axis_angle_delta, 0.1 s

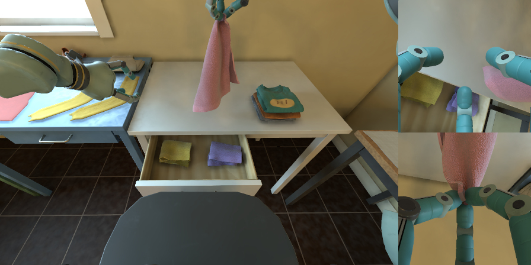R 586 -54 1195, 50 2 -87, 26 95 17, 4, tips 0 -11 145, 11 2 144, -6 4 143. L 537 220 1010, 70 -32 -64, 58 -26 77, 50, tips 0 33 147, 28 -16 147, -28 -16 147. Base. Head 0 49. Camera 104 2 1294, 66 0 -75, 0 -100 0

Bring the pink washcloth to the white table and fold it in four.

right position: -0.1 -0.3 -0.1; rotation: 0.44 0.11 -0.89 8.9; gripper: 0.0; thumb: 0.0 0.8 -0.4; index: -1.5 -0.4 -0.7; middle: 0.9 -0.6 -0.7
left position: 0.0 0.0 0.0; gripper: 4.9; thumb: 0.0 0.0 0.0; index: 0.0 0.0 0.0; middle: 0.0 0.0 0.0
base: 0.0 0.0 0.0
head: -0.2 0.0
